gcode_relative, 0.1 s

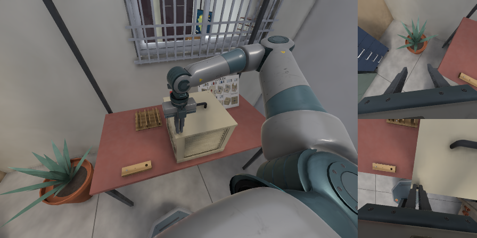R 443 -209 324, 0 0 -100, -20 -98 0, 8. L 460 485 373, 38 17 -91, 42 -91 0, 69. Base. Camera 123 -37 777, 61 -33 -72, -47 -88 0

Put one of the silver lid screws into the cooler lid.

T1 G91 G1 X-0.3 Y-0.2 Z-2.9 A0.0 B0.0 C0.0 S0.0
